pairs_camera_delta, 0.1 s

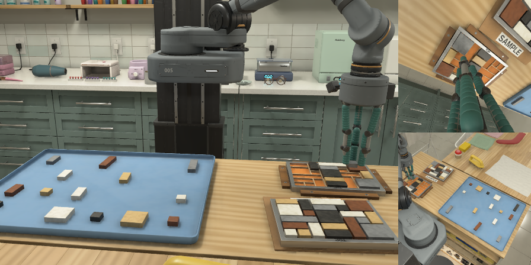R 370 61 938, -1 96 29, -32 27 -91, 24. Base. Camera 406, 0 -95 -30

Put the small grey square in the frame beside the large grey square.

position x=+15 y=+11 z=+1 rotation rx=-0.2 ry=+0.2 rz=-0.6 grip=-24 | base forward=+0 left=+0 turn_left=+0.0
